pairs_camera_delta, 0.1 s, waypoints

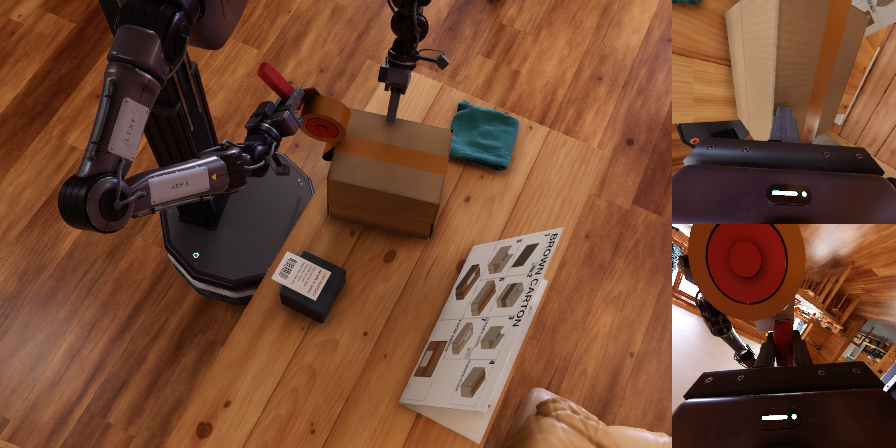R -92 -276 1561, 38 -72 58, -79 7 61, 22. L 127 -247 1670, -15 86 49, -20 46 -87, 0. Base. Camera 1624, 0 -42 -91

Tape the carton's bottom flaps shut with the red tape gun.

R: position x=+14 y=+0 z=-10 rotation rx=+1.7 ry=-4.1 rz=+2.4 grip=-10 | L: position x=-2 y=+1 z=+6 rotation rx=+0.7 ry=-0.2 rz=+0.2 grip=+4 | base forward=+0 left=+0 turn_left=+0.0
